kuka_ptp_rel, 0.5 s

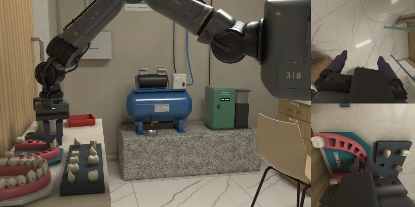R joints -20 128 -47 89 -18 36 -121, 269 -729 49, 0 0 -100, -71 70 0, 24. L joints 158 13 -114 118 -48 55 -158, 321 12 319, 0 0 -100, 0 -100 0, 94. Torso joints 547. Base. Camera 1015 -56 333, -90 -40 -17, -41 91 0

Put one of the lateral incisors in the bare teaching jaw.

R: PTP_REL {A1 1.78, A2 1.99, A3 -1.17, A4 0.67, A5 -0.21, A6 1.64, A7 0.01}
R: GRIP(24.7)
